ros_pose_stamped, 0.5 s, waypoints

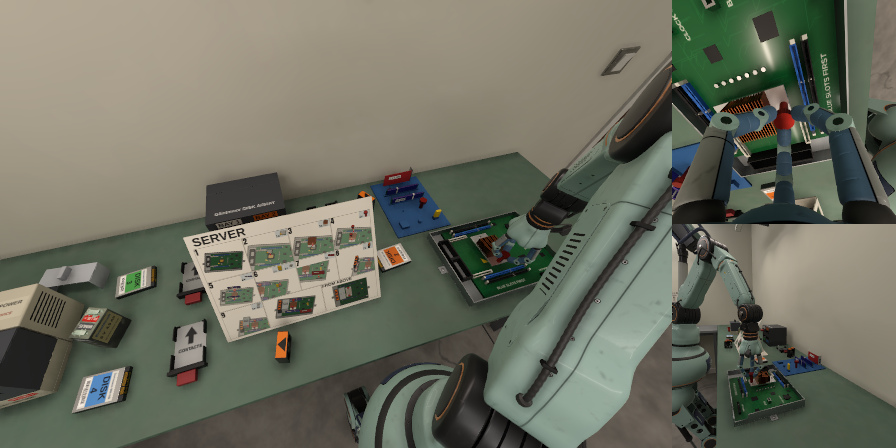R 270 -385 71, -1 0 -100, -68 73 0, 19, tips 0 -18 146, 15 9 146, -15 9 146. Base. Camera 43 189 695, 59 -17 -79, -27 -96 0
pose: {position: {x: 0.2696, y: -0.3851, z: 0.0712}, orientation: {x: 0.365, y: -0.931, z: -0.001, w: 0.005}}
gripper: {position: 0.0194}
thumb: {thumb_x: 0.0000, thumb_y: -0.0178, thumb_z: 0.1457}
index: {index_x: 0.0154, index_y: 0.0089, index_z: 0.1463}
middle: {middle_x: -0.0150, middle_y: 0.0090, middle_z: 0.1464}
base: {forward: 0.0000, left: 0.0000, turn_left: 0.000}

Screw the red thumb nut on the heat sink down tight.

pose: {position: {x: 0.2699, y: -0.3851, z: 0.0734}, orientation: {x: 0.729, y: -0.685, z: -0.001, w: 0.004}}
gripper: {position: 0.0286}
thumb: {thumb_x: 0.0000, thumb_y: -0.0225, thumb_z: 0.1462}
index: {index_x: 0.0198, index_y: 0.0113, index_z: 0.1466}
middle: {middle_x: -0.0188, middle_y: 0.0110, middle_z: 0.1468}
base: {forward: 0.0000, left: 0.0002, turn_left: 0.000}
